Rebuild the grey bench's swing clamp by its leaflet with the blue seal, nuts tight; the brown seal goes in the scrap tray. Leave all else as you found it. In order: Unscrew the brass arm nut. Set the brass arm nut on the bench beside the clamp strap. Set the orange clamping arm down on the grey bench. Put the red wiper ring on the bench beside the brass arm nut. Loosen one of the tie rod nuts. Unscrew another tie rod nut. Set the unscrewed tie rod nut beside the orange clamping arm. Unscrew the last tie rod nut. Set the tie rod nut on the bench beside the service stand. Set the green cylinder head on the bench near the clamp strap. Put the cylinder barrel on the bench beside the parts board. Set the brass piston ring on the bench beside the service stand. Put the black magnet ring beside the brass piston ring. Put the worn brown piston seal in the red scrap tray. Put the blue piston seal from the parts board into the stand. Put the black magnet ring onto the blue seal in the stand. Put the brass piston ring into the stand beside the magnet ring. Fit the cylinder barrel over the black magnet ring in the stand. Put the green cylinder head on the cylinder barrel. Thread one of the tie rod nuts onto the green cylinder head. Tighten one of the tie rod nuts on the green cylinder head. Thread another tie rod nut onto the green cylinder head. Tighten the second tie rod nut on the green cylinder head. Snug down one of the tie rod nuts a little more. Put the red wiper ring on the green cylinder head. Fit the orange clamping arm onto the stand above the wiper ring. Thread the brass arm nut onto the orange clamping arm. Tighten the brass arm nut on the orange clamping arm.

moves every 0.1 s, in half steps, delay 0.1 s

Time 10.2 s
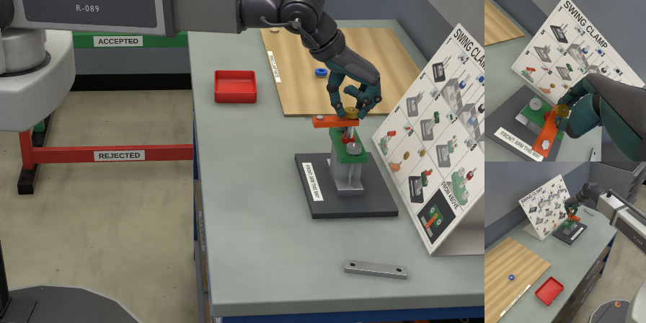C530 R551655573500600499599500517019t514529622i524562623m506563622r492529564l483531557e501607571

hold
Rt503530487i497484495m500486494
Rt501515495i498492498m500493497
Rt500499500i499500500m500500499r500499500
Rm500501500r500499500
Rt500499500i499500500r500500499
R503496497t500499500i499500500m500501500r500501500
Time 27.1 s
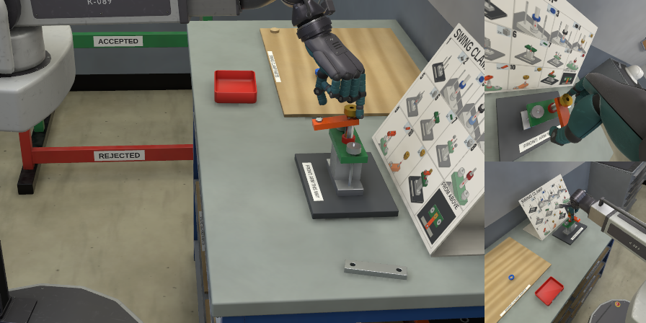C530 R547655577500600500574500432041t515508622i514593621m506536587r491532578l482532570e499606595

R498502524i502490502
R488500516
R482500508i499493501
R477500502
R477502493i498499500
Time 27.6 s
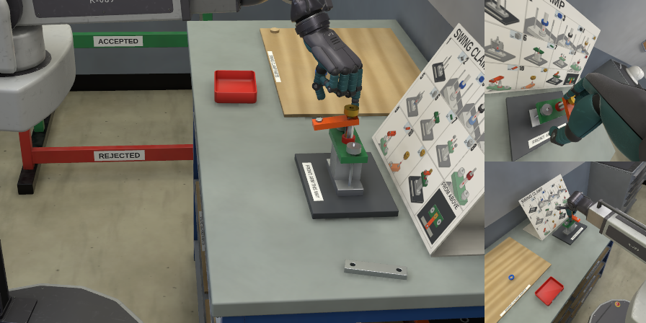C530 R546655583500600500574500433036t515508622i517584623m506536587r491532578l482532570e498606599

R479502485i497502500
R483500480i498505499
R490500475i498507499
R495500472i499509499
R503500471i499511499
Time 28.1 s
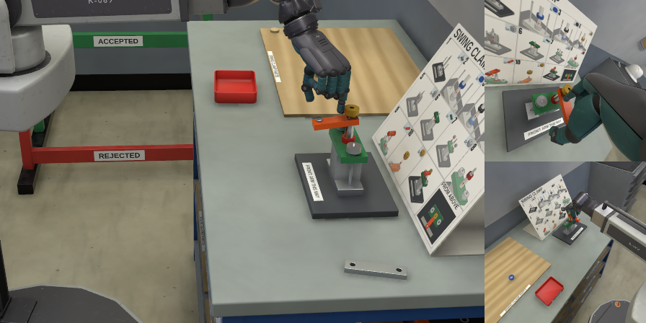C530 R540655579500600500574500433034t515509622i515579623m506536587r491532578l482532570e493606596

R514502475i500509499
R521502484i500506499
R525500495i501502500
R522500508i501498501
R518500516i501496501
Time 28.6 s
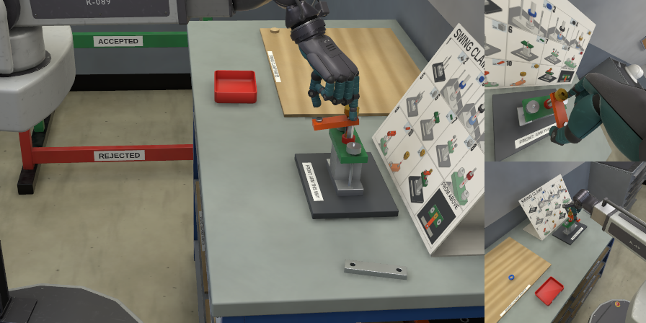C530 R545655574500600500574500433040t515508622i515591622m506536587r491532578l482532570e498606593

R520500504i500496501
R520502489i500495501
R515502486i500496501
Ri500499500
hold
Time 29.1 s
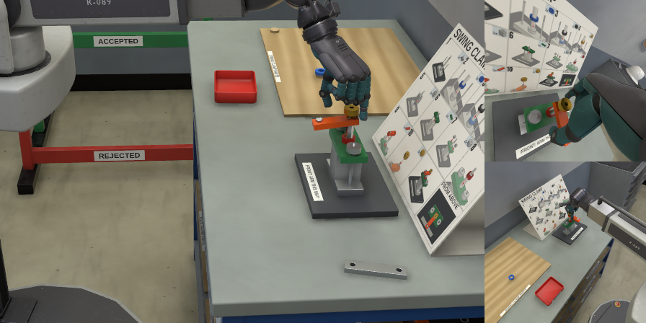C530 R549655574500600500574500433038t515508622i515587623m506536587r491532578l482532570e502606592

hold
R504498495i500497500
R507498492t500503500i500494501
R508498494t500506499i500491500
R508498494t500509500
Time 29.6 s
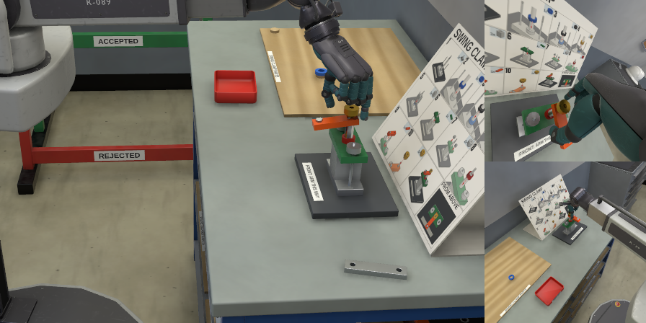C530 R550654574500600500574500433035t515510622i515583623m506536587r491532578l482532570e502606592

R509498492t500509500i500497500
R509498492t500504500i500499500
Rt501507499i501486499m500500498r500499498l501500499
Rt500494500i500498500m500501500r501500500l500500501
Rt499497500i499500500
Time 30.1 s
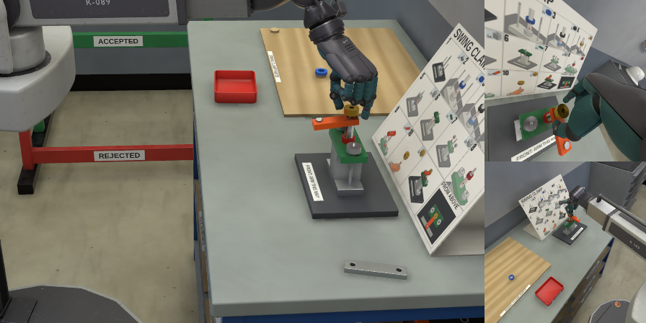C530 R551654572500600500574500433018t516520622i516570623m506536586r491531578l482532570e504606590

Rt499500500m500500501
Rt500509499i500490499m501498497r500499496l501500498
Rt500501500i500497500m500499500r499500500l501501500
Rt500502500i500495500m500500501
Rt500503500i500499500
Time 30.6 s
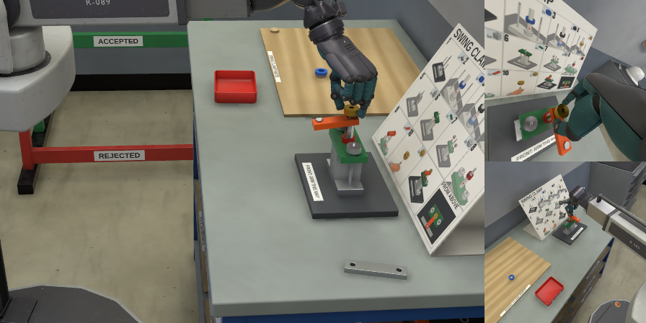C530 R551654572500600500574500433016t515521622i515569623m506535585r491531577l482532569e504606590

Rt500508500i500496500
Rt500510500i500495499
Rt500510500
Rt500500499i500499500
Rt501504498i501494499m500500498r500499498l501500499
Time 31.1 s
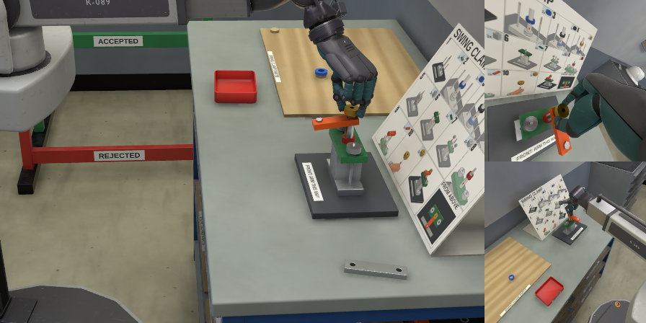C530 R551654572500600500574500433009t515528623i515566623m506536587r491532578l482532570e504606590

Rt501510496i502487498m500498496r500499496l501499496
Rt501514496i502485497m500498496l502499496
Rm500498496r500499496l502499496
R501500498500492500500t501516496i502485497m501498496r500499496l502500496
R501500498500454500500m501498496r500499496l501499496
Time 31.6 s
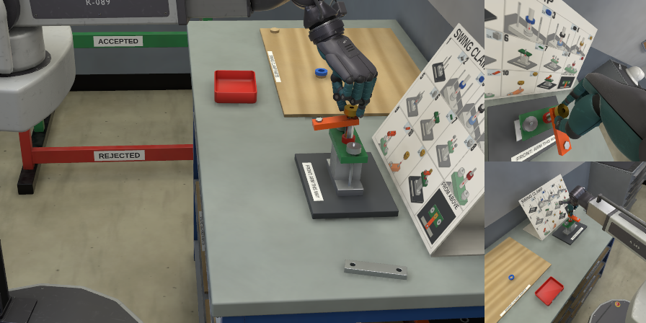C530 R551654572500600500575500433007t515528621i515564623m506534582r491530575l483531565e504606590

R500500500500412500500m500499496r500499496l501499496
R498500499500394500500m500499496r500499496l500499496
R500500497500392500500m500499496r500499496
R500500497503390500500m500499496r500499496l500500498
R500500497503398500500m500499496r500500496l501501498
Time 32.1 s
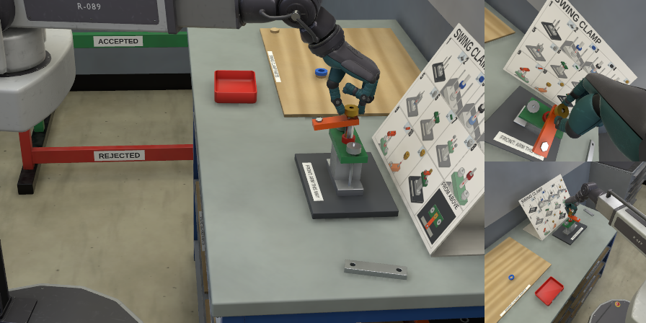C530 R551654573499600499599501513005t515528622i515564622m507532576r491529569l483530559e500605574

R500496497503436500500m500500496r500500496
R500494497
R500492497t501516495m500500497r500500496
R501492498
hold
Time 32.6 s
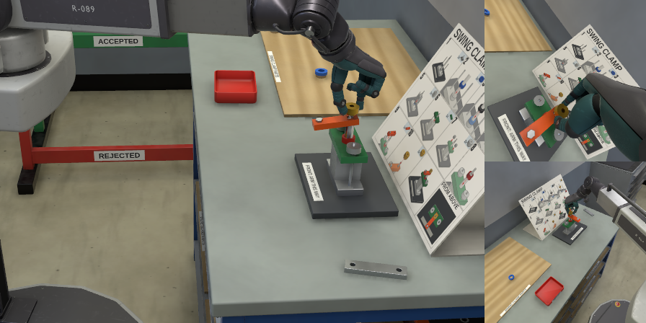C530 R552652572500600500587500550005t515528622i515564622m507532571r492529566l484531557e506605563

hold
hold
R498486499
R498472499
R501464498
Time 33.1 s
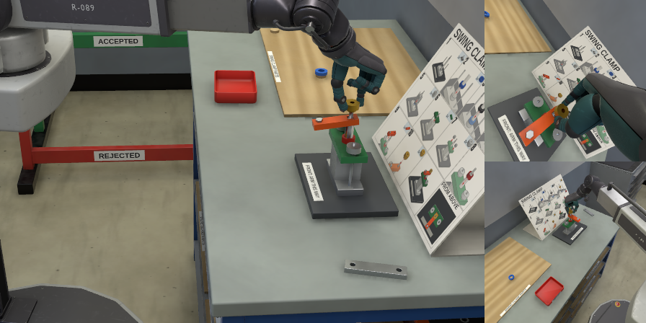C530 R551649572500600500587500549005t515527622i516564622m507532571r492529565l484531557e506602563

R503460497
R501464490500502500500
R503476479500506500500
R505506460500510500500
R507536443500514500500
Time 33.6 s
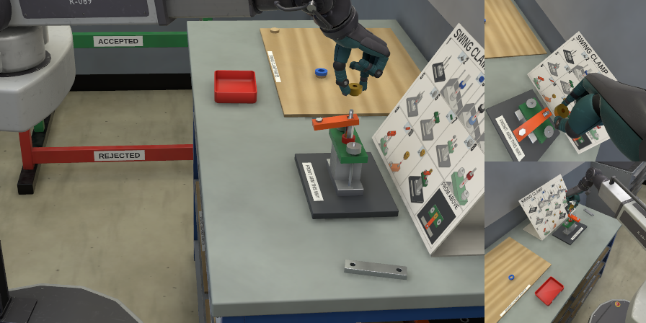C530 R552643567500600500589500545005t515527622i516564622m507532571r492529565l484531557e506596559

R507556430500518500500
R508566423500522500500
R508570420500522500500
R508570417498522499500
R508570420498522499500
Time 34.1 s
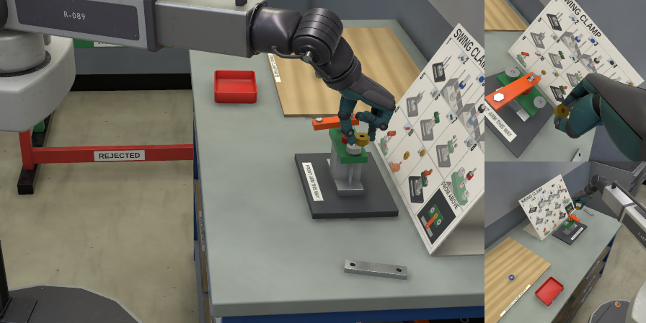C530 R554661546500600500596500527005t515527622i516564622m507532571r492529565l484531557e506611545

R508570420498522499500
R507574424498522499500
R508580433499518502500
R506582453499512502500
R504578474498508499500
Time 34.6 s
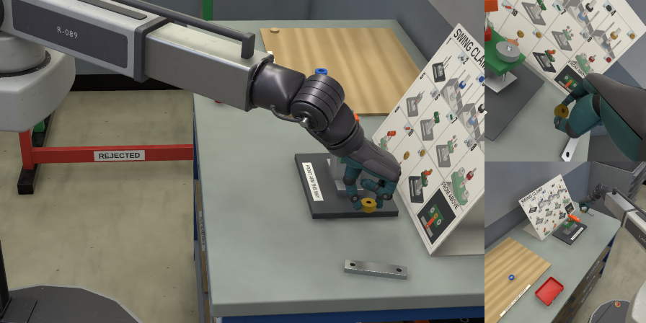C530 R556680528499600501599501511005t515527622i516564622m507532571r492529565l484531557e507625534

R500560487
R500536497
R500522500
R502516501
hold
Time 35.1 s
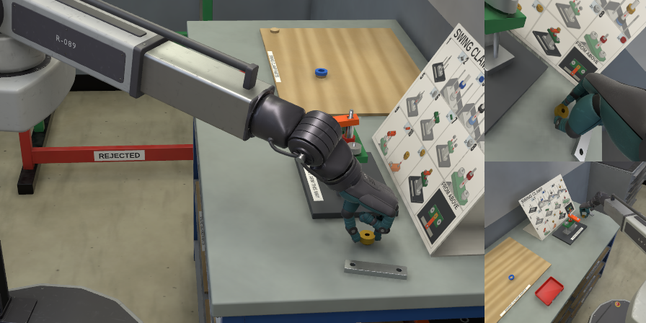C530 R556692526500600500600500509005t515527622i516564622m507532571r492529565l484531557e507638532

R500502500
hold
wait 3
R502502501
hold
hold
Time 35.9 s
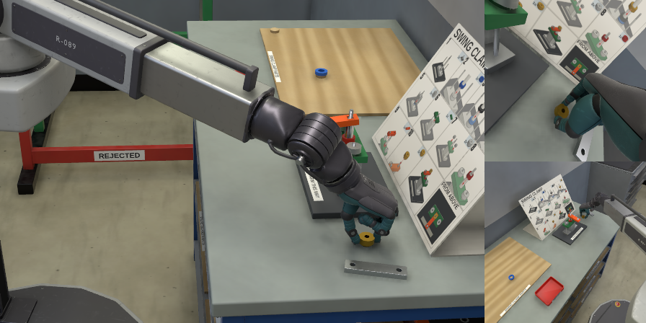C530 R556693526500600500600500509005t515527622i516564622m507532571r492529565l484531557e507639532

Rt501512496i502490498m500501499l500500501
Rt500504499i500496499m500500499r500500499l500500501
Rt500499500i500501500m500500501r500500501l501500500
R500500500m500499501r500500501l501500500
R500492500i500501500r500500499
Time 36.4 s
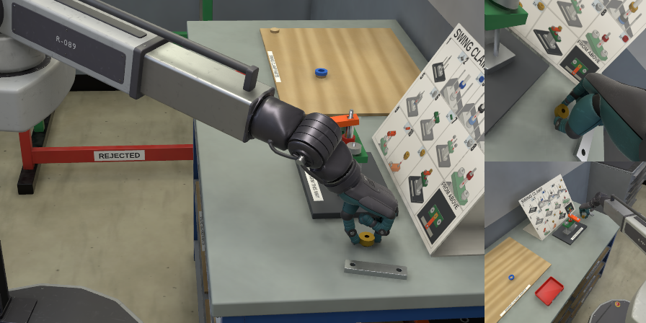C530 R556693526500600500600500509008t515526622i515565623m507532571r492529566l484531556e507639532

R500480500t500499500i500501500r500500499
R503468500t500497500i499503500
R503458500t500494499i499509500m500501503r500500503l500499503
R500440503500502500500t500493500i500509500m500501506r500500505l499500509
R498422506502508501500t500496500m499503512r499502509l499500507
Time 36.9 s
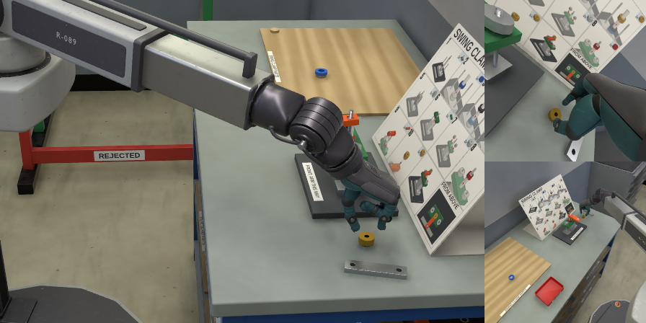C530 R556683527500600500600500508017t515520622i515573623m507532574r492529569l484530559e507630533

R493412518503520500500t500499500l499502510
R488412532503532500500t500501500r500502505
R484424549506548500500m500501503r500501503l500501506
R480442560508560499500m500501503r500501502l500501502
R479456564507566498500m500501503l500501502
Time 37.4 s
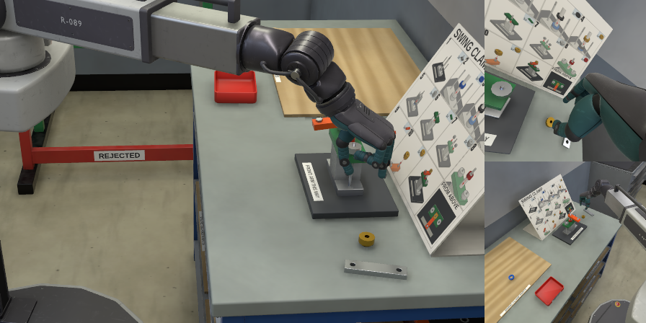C530 R552661537502600505596500471020t515520622i515575623m506535584r491531578l482532569e501612549

R482462567507568495500m500501502
R485464569507568495500m500501501
R491466569507566495500m500501501l500500501
R495468570505568494500
R498468570504568495500l500500501
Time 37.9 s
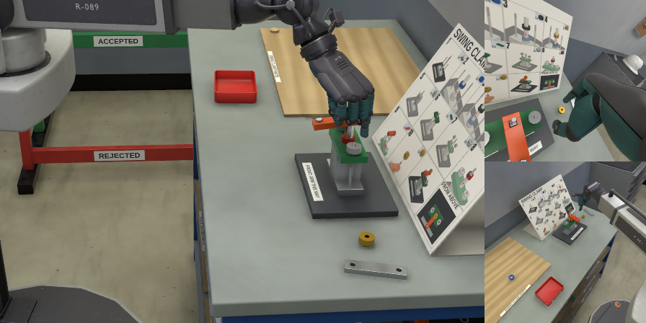C530 R548651554510599508563499423021t515520622i515575623m506536587r491532578l482533570e498605572

R501468569504566495500
R505472565502560494500
R505494552501548496500
R504516538501534498500
R503528521503518500500
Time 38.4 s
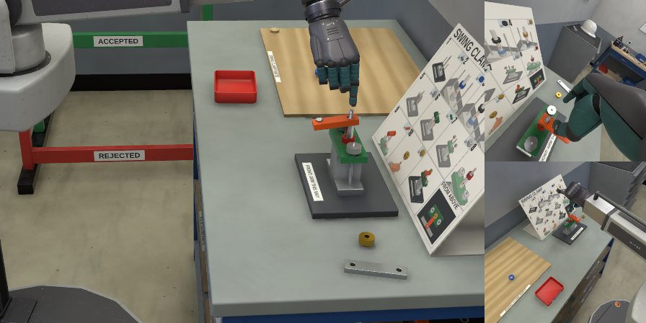C530 R548646571519598502514499401021t515520622i515575623m506536587r491532578l482532570e506600596

R502528507502506501500
R501516498
hold
R501502498
hold
hold
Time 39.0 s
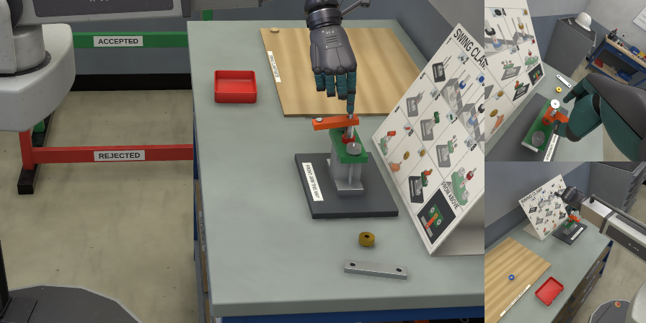C530 R548650572519598501508500400021t515520622i515575623m506536587r491532578l482532570e508604599

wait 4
Rt500498501i500504500m500501503
Rt500489502i501513499m499512518
Rt500479502i504521498m498532532
Rt500474499i507523496m499552531
Rt500480498i506517496m501556519
Ri505509498m502539506
